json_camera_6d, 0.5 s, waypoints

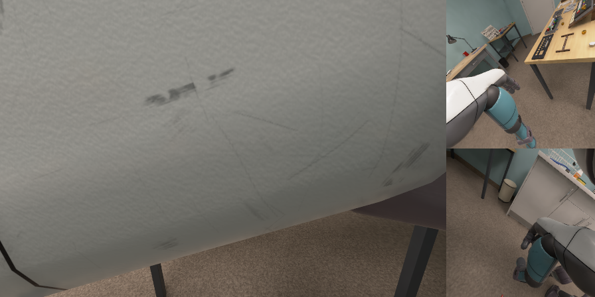R 17 176 453, 6 95 31, 4 31 -95, 12, tips 24 35 133, 26 81 135, 8 55 93. L -717 -189 856, 6 95 31, -68 26 -68, 119, tips 22 14 152, 30 -130 154, 6 -130 154. Base. Camera 969, -5 -95 -31
{"right": {"position": [0.017, 0.176, 0.453], "rotation": [0.998, -0.067, 0.021, 0.040, 0.310, -0.950], "gripper": 0.012, "thumb": [0.024, 0.035, 0.133], "index": [0.026, 0.081, 0.135], "middle": [0.008, 0.055, 0.093]}, "left": {"position": [-0.717, -0.189, 0.856], "rotation": [0.726, 0.173, -0.665, -0.685, 0.264, -0.679], "gripper": 0.119, "thumb": [0.022, 0.014, 0.152], "index": [0.030, -0.130, 0.154], "middle": [0.006, -0.130, 0.154]}, "base": [0.000, 0.000, 0.000]}

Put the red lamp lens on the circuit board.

{"right": {"position": [0.000, 0.307, 0.496], "rotation": [0.979, -0.118, 0.169, 0.197, 0.297, -0.934], "gripper": 0.012, "thumb": [0.024, 0.035, 0.133], "index": [0.026, 0.081, 0.135], "middle": [0.008, 0.055, 0.092]}, "left": {"position": [-0.717, -0.189, 0.856], "rotation": [0.726, 0.173, -0.665, -0.685, 0.263, -0.679], "gripper": 0.119, "thumb": [0.022, 0.014, 0.152], "index": [0.030, -0.130, 0.154], "middle": [0.006, -0.130, 0.154]}, "base": [0.000, 0.000, 0.000]}
